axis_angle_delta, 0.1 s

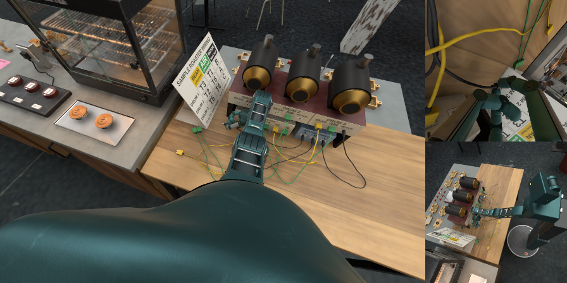R 601 109 62, -4 70 -72, -4 72 70, 20, tips 0 29 104, 11 6 148, -12 7 148. Base. Head 19 60. Camera 92 22 789, 47 16 -87, 33 -94 0

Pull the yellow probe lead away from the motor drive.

position: 0.1 0.0 2.0; rotation: 0.86 0.20 0.47 0.1; gripper: 0.9; thumb: 0.0 0.0 0.1; index: -1.5 -0.9 -1.1; middle: 1.5 -0.9 -1.0
base: 0.0 0.0 0.0
